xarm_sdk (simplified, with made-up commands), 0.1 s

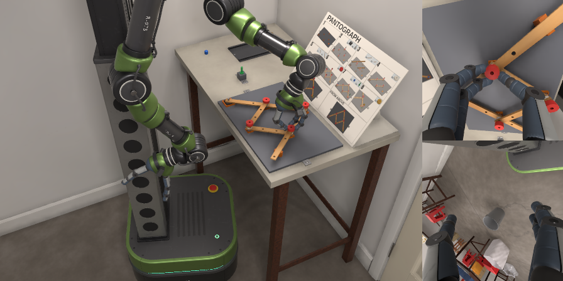R -81 -238 718, -52 -11 -85, 85 -6 -52, 126, tips 0 -75 146, 12 74 147, -12 74 147. L 417 -124 854, 11 2 -99, -98 -15 -11, 12, tips 0 17 145, 12 -18 147, -12 -6 146. Base. Camera 125 -1244 1869, 2 73 -69, 100 -6 -4
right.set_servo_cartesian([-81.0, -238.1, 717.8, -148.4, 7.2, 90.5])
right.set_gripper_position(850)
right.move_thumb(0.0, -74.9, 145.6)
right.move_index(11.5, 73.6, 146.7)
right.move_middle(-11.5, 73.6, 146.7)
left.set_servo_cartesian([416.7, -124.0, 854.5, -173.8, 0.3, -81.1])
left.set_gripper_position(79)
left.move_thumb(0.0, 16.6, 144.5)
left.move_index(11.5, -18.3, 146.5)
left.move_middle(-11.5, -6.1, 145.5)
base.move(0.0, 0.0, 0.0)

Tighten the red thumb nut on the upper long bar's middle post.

right.set_servo_cartesian([-81.1, -238.3, 717.8, -148.4, 7.3, 90.5])
left.set_servo_cartesian([419.3, -125.8, 855.8, -175.3, 3.7, -113.2])
left.set_gripper_position(0)
left.move_thumb(0.0, 8.2, 141.6)
left.move_index(11.5, -9.0, 143.9)
left.move_middle(-11.5, -1.3, 143.3)
base.move(0.1, -0.1, 0.0)
